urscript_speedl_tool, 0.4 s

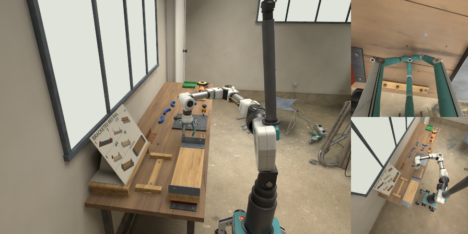R 78 895 1491, -1 100 0, 47 0 88, 9, tips 0 -10 199, 10 6 200, -11 6 199. Base. Camera 907, 0 43 90, 100 0 0

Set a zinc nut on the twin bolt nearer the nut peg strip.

speedl(in_tool([0.000, 0.000, 0.000, 0.00, 0.00, 0.00]), a=5)
rq_move(227)
set_thumb([0.000, 0.032, -0.015])
set_index([-0.039, -0.022, -0.023])
set_middle([0.039, -0.022, -0.022])
set_base([0.000, 0.000, 0.000])
